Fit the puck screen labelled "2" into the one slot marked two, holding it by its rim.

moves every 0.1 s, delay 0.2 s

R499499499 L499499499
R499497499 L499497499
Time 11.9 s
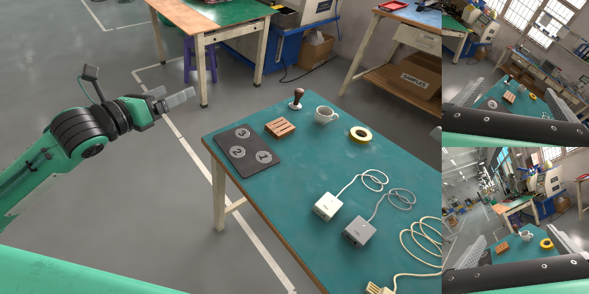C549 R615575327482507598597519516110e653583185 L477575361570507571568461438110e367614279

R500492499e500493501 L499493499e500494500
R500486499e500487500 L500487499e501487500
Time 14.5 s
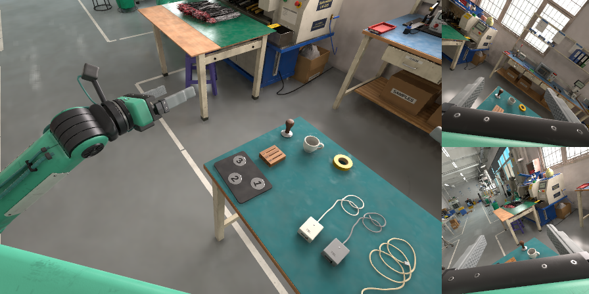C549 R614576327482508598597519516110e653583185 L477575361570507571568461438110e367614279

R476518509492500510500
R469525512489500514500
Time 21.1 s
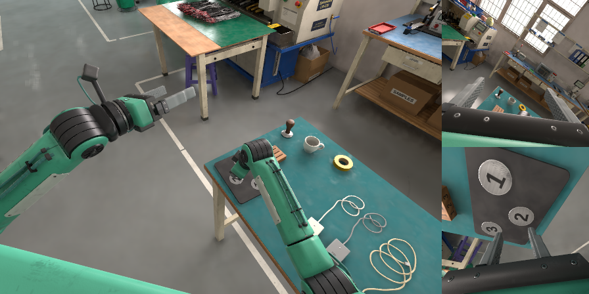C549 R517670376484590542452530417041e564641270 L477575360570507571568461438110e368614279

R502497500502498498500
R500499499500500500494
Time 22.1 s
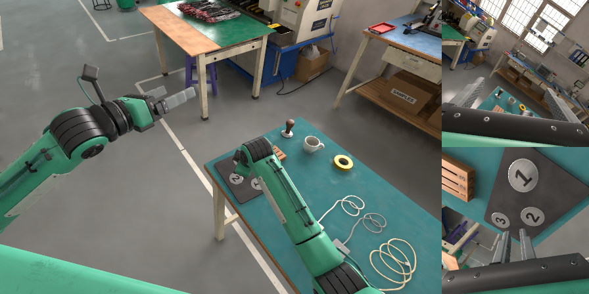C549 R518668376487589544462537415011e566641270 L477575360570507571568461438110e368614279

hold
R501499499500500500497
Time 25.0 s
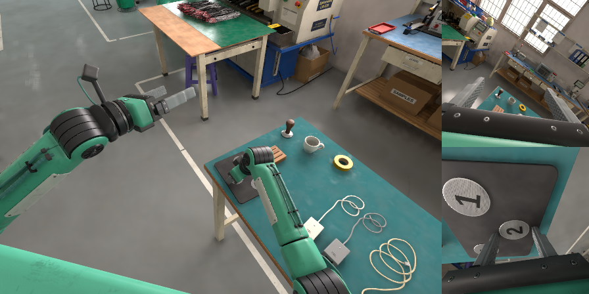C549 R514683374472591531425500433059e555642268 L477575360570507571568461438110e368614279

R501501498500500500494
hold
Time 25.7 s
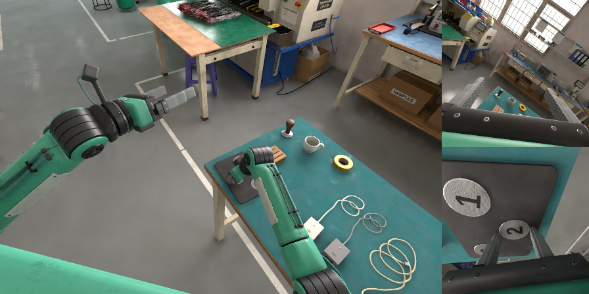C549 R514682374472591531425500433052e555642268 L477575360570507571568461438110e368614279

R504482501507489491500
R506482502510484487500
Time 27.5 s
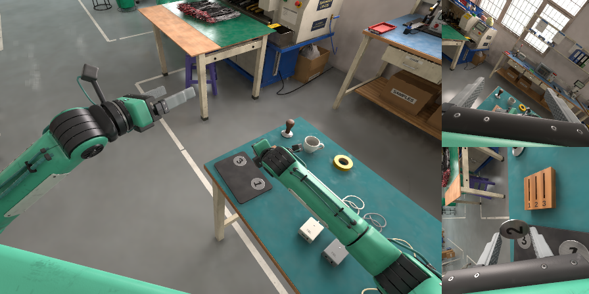C549 R537661388488564576560566454052e603630272 L477575360570507571568461438110e367614279

R519501509513479484500
R518502509513479484500
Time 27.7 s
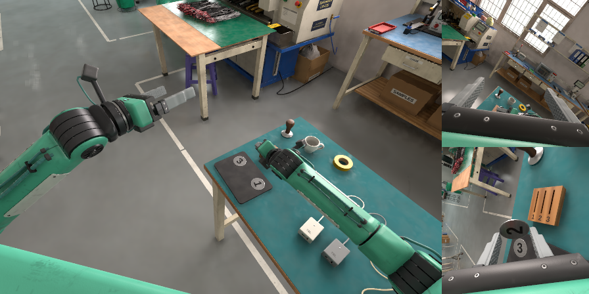C549 R541662390483559579574561471052e608627272 L477575360570507571568461438110e367614278

R518503509512480484500
R517504508512480484500
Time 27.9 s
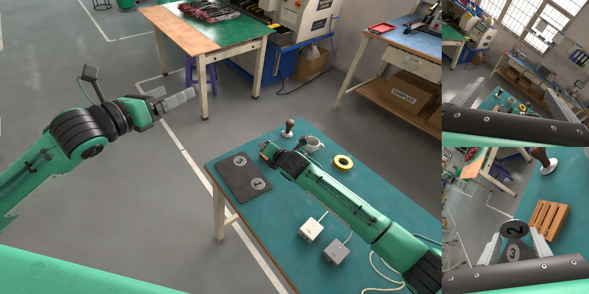C549 R545662393477553581584553489052e614622273 L477575360570507571568461438110e367614278

R515504508513479483500
R514505507513479483500
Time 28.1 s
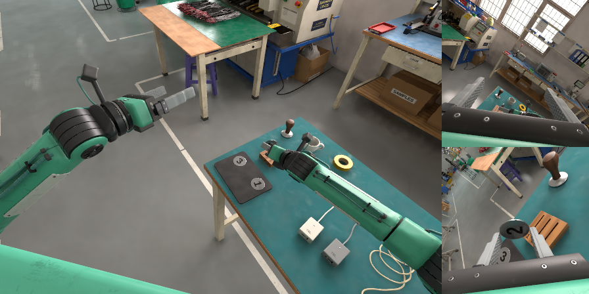C549 R550664395469548582591539511052e618617275 L477575360570507571568461438110e367614278

R513506506512480484500
R510506505510482486500
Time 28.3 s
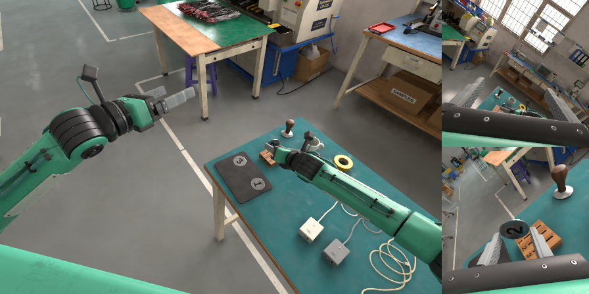C549 R553665397462544582592525529052e621612277 L477575360570507571568461438110e367614278

R508506504509485488500
R506506503507489491500
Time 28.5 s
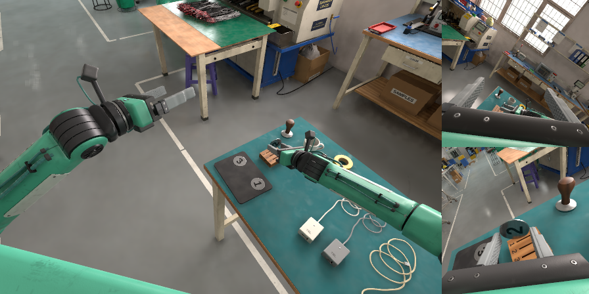C549 R555667399456542579589512543052e622607280 L477575360570507571568461438110e367614278

R504507501504492494500
R503508500502496497500
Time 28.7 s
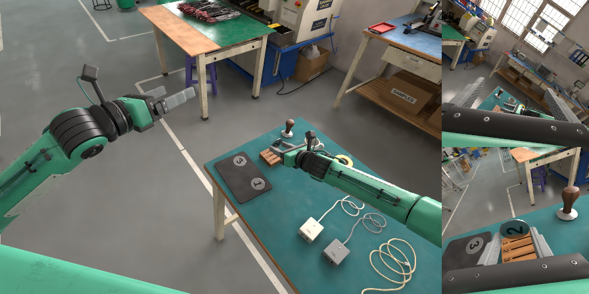C549 R556668399452541578586505550052e622605282 L477575360570507571568461438110e367614278

R502508500
hold
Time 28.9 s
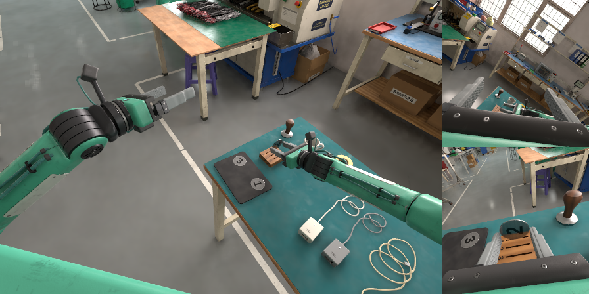C549 R557670400450541576584500555052e621605283 L477575360570507571568461438110e367614278

R501501499
hold
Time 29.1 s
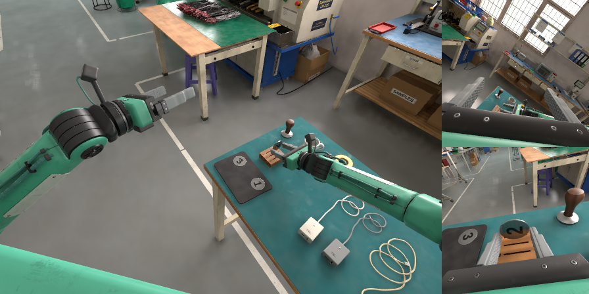C549 R557671400450541576584500555052e620606283 L477575360570507571568461438110e367614278

hold
hold
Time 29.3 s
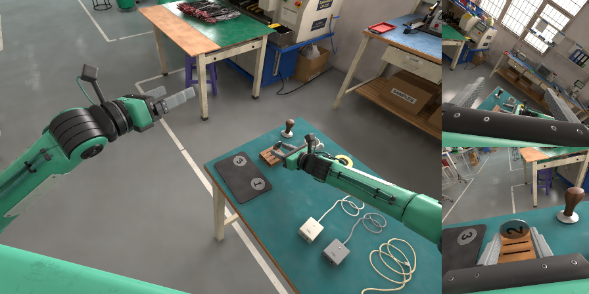C549 R557672400450541576584500555052e620606283 L477575360570507571568461438110e367614278

hold
hold
R499499499
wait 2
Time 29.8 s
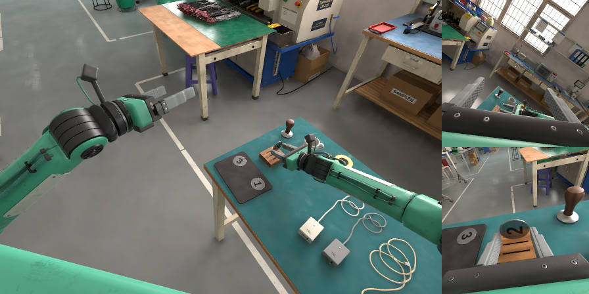C549 R557672400450541576584500555052e620606283 L477575360570507571568461438110e367614278

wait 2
R498501498
R497503497
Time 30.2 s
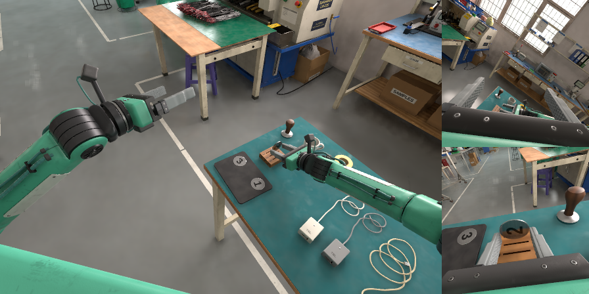C549 R557672400450541576584500555052e620606283 L477575360570507571568461438110e367614278

R498504497500500499500
R499504498
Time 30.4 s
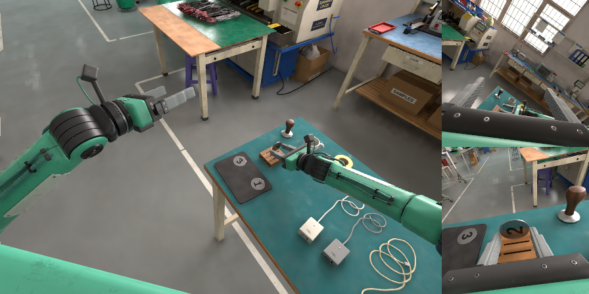C549 R556673400450541576584500555052e620607283 L477575360570507571568461438110e367614278

R500503498
R500502499
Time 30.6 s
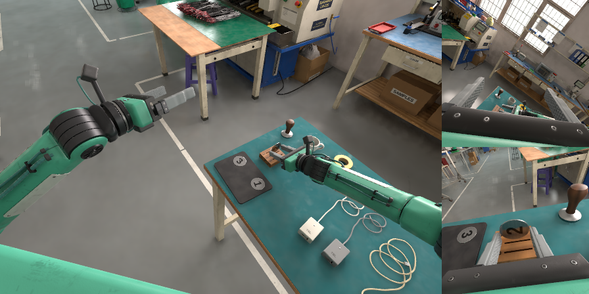C549 R556674399450541576584500555052e619607283 L477575360570507571568461438110e367614278

R500502499
R500502499
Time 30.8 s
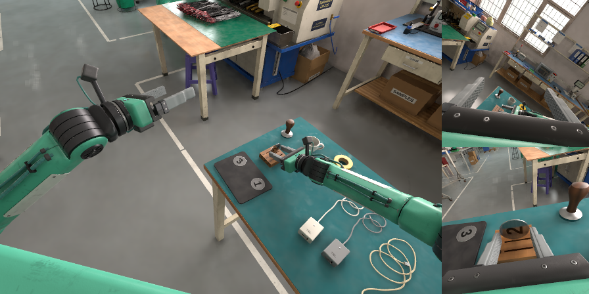C549 R556675399450541576584500555052e619608283 L477575360570507571568461438110e367614278

R501502498
R501502498
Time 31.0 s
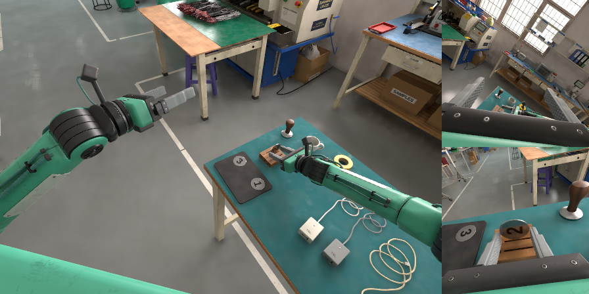C549 R556675399450541576584500555052e619608283 L477575360570507571568461438110e367614278

R500502499
R500502499
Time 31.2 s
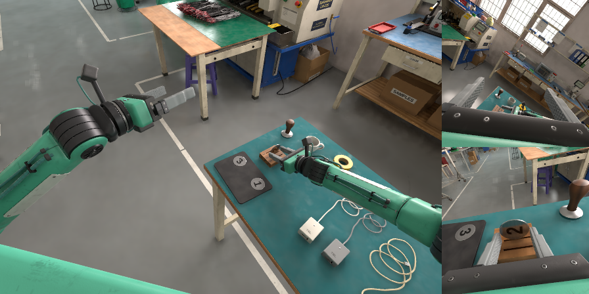C549 R556676399450541576584500555052e618609282 L477575360570507571568461438110e367614278

R500501499
R501501499
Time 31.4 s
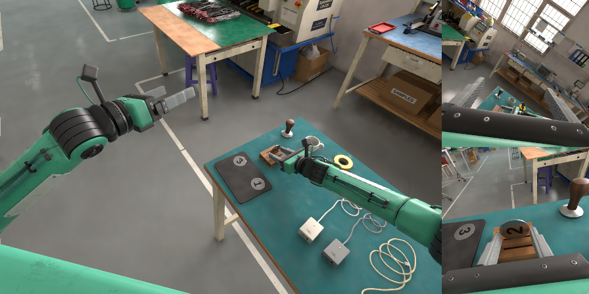C549 R556677399450541576584500555052e618609282 L477575360570507571568461438110e367614278

R500501499
R500501499
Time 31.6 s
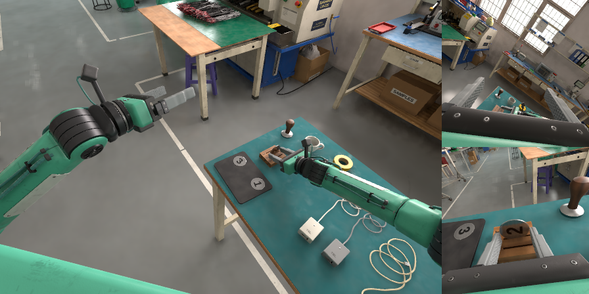C549 R556677399450541576584500555052e618610282 L477575360570507571568461438110e367614278

hold
hold
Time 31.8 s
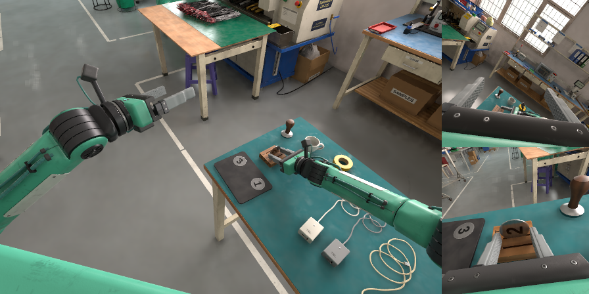C549 R556678399450541576584500555052e617610282 L477575360570507571568461438110e367614278

R500499499496499498509
R499499499492499495500
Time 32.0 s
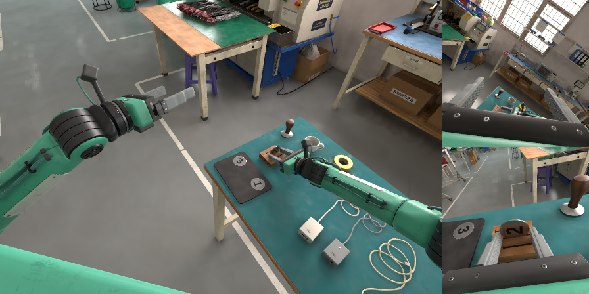C549 R556678399450541576584500555052e617610282 L477575360570507571568461438110e367614278

R500499500490500494500
R500499499490500493500
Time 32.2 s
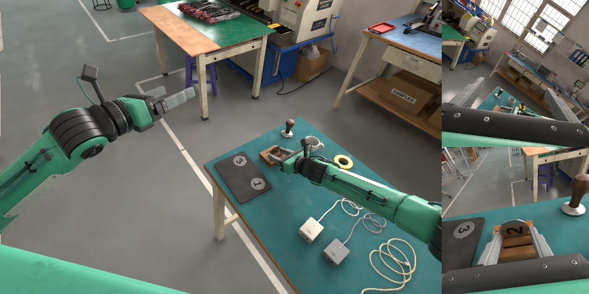C549 R555678399451547574583500555052e618604287 L477575360570507571568461438110e367614278

R500498498490500493500
R500498498490500494500
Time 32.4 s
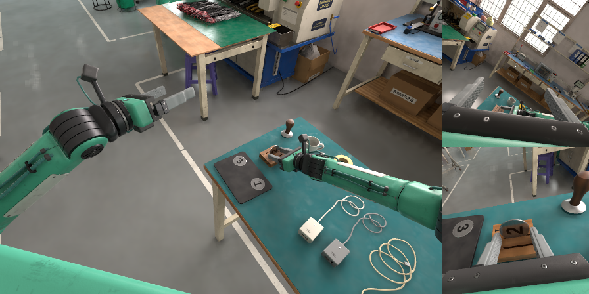C549 R555678399454555570583500555052e617595292 L477575360570507571568461438110e367614278

R499499499490500494500
R500499499491500494500
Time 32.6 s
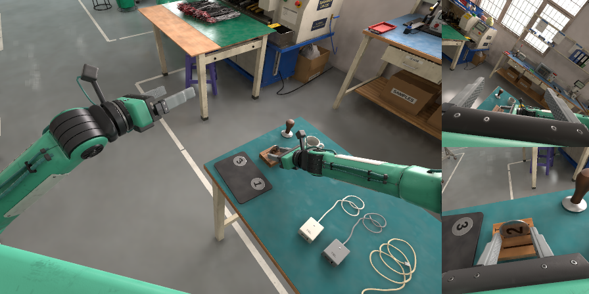C549 R555678399457563564583500555052e615586298 L477575360570507571568461438110e367614278

R501499499493500495500
R502499499495500496520
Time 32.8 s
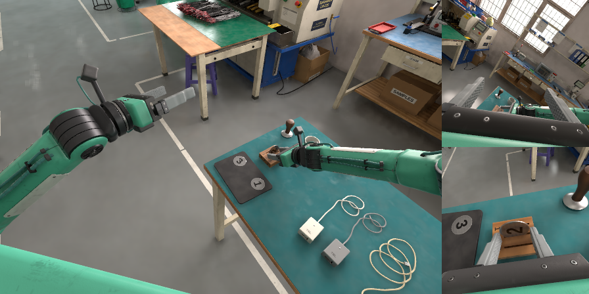C549 R556678399460569560584500555052e610578304 L477575360570507571568461438110e367614278

R501499498497500498500
hold
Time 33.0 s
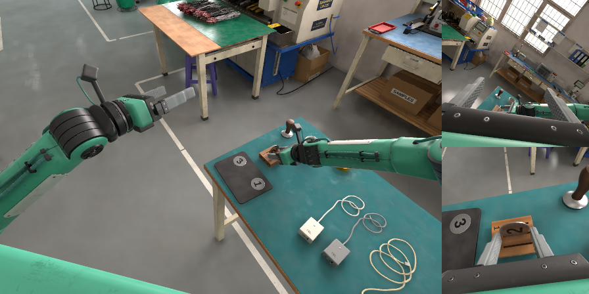C549 R556678399462572558583500555071e607573307 L477575360570507571568461438110e367614278

hold
R501498498
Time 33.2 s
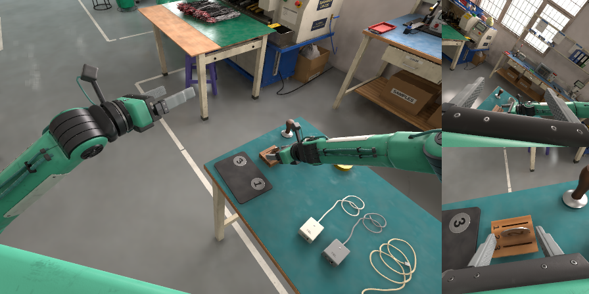C549 R556678399462572558584500555073e606572307 L477575360570507571568461438110e367614278

R503492495
R506485490
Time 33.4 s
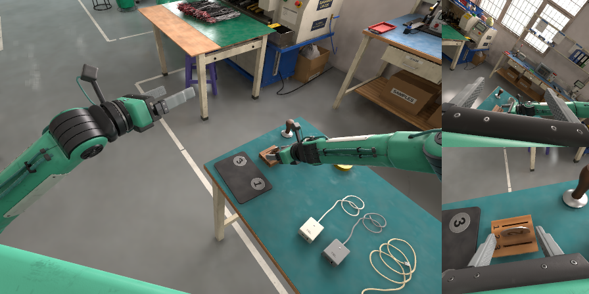C549 R556678399462572558583500555073e606572307 L477575360570507571568461438110e367614278

R510477484501500501500
R513471480502500501500
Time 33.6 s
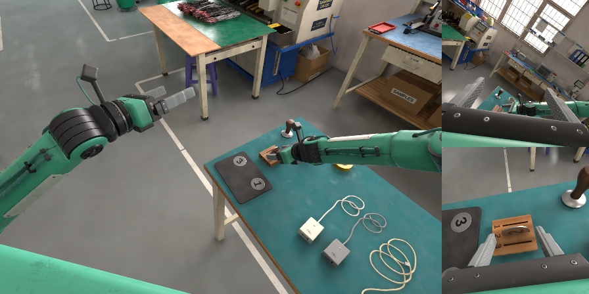C549 R558674396462572558584500555073e609569306 L477575360570507571568461438110e367614278

R515469478503500502500
R514470478503500502500
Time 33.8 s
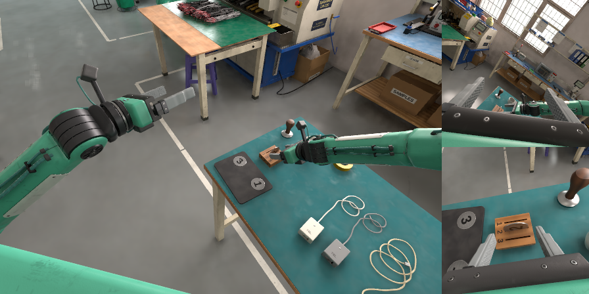C549 R561667392462571559584499555073e616565303 L477575360570507571568461438110e367613278

R512475481502499502500
R509480485502499502500
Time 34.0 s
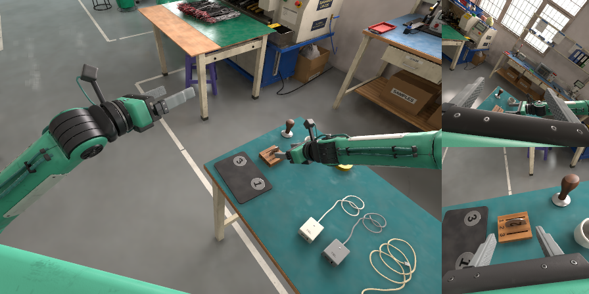C549 R563661388461569561584500555073e624562298 L477575360570507571568461438110e367613278

R505490491
hold
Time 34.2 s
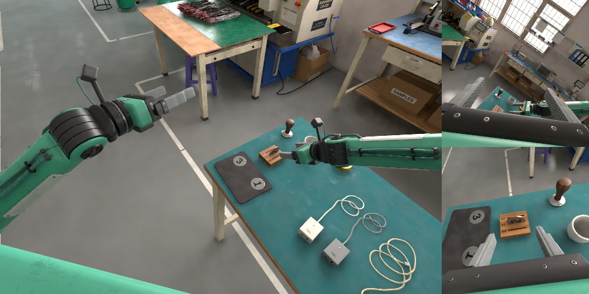C549 R565658385459568561583500555073e629560294 L477575360570507571568461438110e367614278

hold
hold
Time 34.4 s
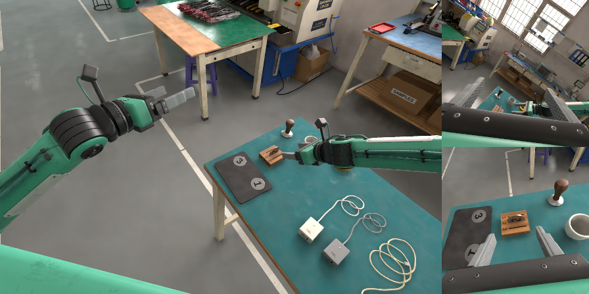C549 R565657385459567561583500555073e629559294 L477575360570507571568461438110e367614278

hold
hold
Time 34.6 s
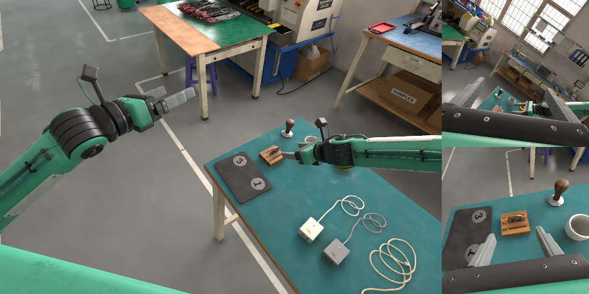C549 R565658385459568561583500555073e629559293 L477575360570507571568461438110e367614278

hold
hold
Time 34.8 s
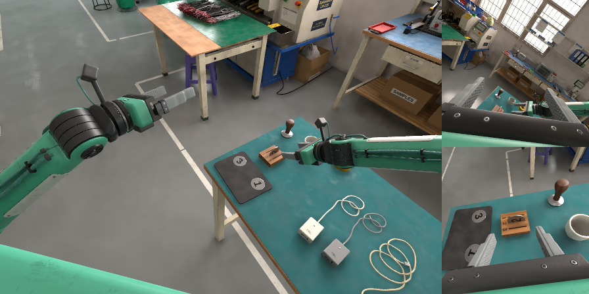C549 R565657385459568561583500555073e629559294 L477575360570507571568461438110e367614278

hold
hold
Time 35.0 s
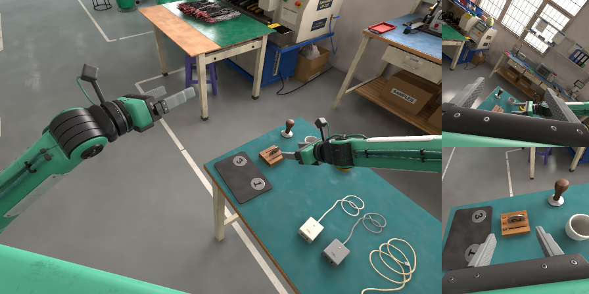C549 R565657385459568561583500555073e629559294 L477575360570507571568461438110e367614278

hold
hold
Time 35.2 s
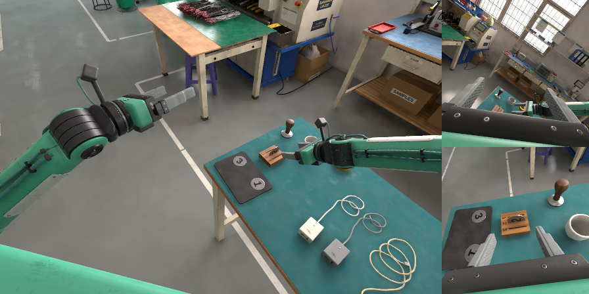C549 R565658385459568561583500555073e629559293 L477575360570507571568461438110e367614278

hold
hold
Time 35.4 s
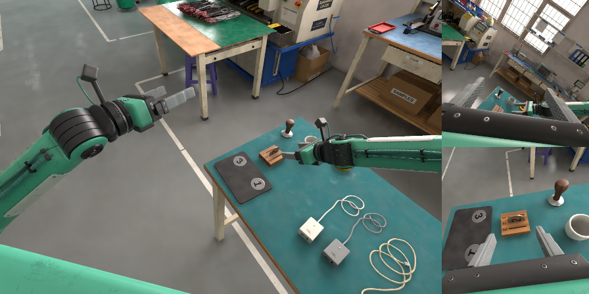C549 R565658385459568561583500555073e629559293 L477575360570507571568461438110e367614278

done
